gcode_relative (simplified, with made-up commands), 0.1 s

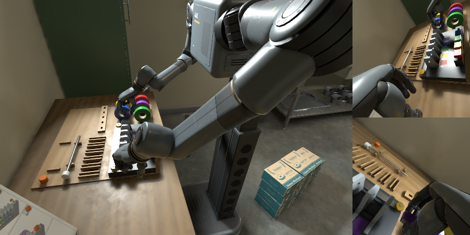R 428 -171 116, 2 1 -100, 100 -8 2, 17, tips 16 30 123, 25 63 125, 6 64 124, -14 42 56. L 418 280 182, 0 0 -100, -66 75 0, 32, tips 17 -22 123, 26 -71 125, 6 -72 125, -13 -41 67. Base. Camera 394 718 673, -20 -80 -56, -97 23 2

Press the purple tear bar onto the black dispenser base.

T1 G91 G1 X-20.3 Y17.2 Z0.2 A0.0 B0.0 C0.0 S2.3
T2 G91 G1 X0.0 Y0.0 Z0.0 A0.0 B0.0 C0.0 S32.7
